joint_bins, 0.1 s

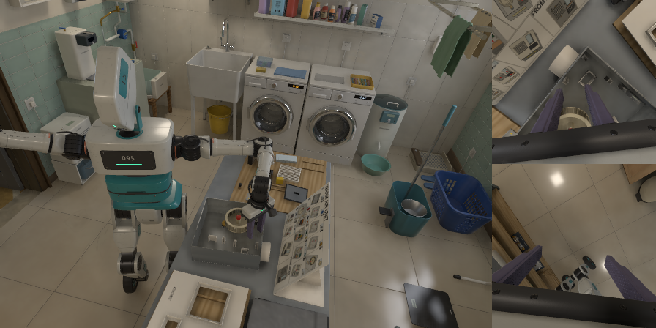R joints 141 58 -127 86 -66 101 -104, 451 -408 270, 0 0 -100, -82 -58 0, 128. L joints 72 92 -63 105 -87 99 49, 349 505 131, -1 0 -100, 59 -81 0, 44. Torso joints 362. Base. Camera 1146 338 1105, -78 11 -61, 8 99 7

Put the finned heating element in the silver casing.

128 128 128 128 128 128 128 255 128 128 128 128 128 128 128 87 128 128 128 140
